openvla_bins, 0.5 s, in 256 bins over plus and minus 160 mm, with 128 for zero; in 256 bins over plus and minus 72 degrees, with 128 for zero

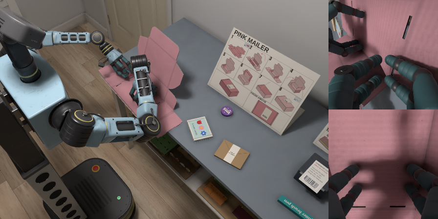R -96 -63 1511, 4 60 80, 80 -50 34, 71, tips 19 -44 131, 19 44 131, -19 45 131, -19 -44 131. L -182 -180 1578, 64 75 18, -45 18 87, 3, tips 19 10 131, 19 -9 131, -19 -9 131, -19 10 131. Base. Camera 1981, -4 -60 -80

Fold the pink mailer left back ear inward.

128 128 128 128 128 128 170 128 128 128 128 128 128 128 128 128 128 128 128 118 105 141 128 128 128 10 128 128 128 128 128 128 128 128 128 128 128 128 128 128 128
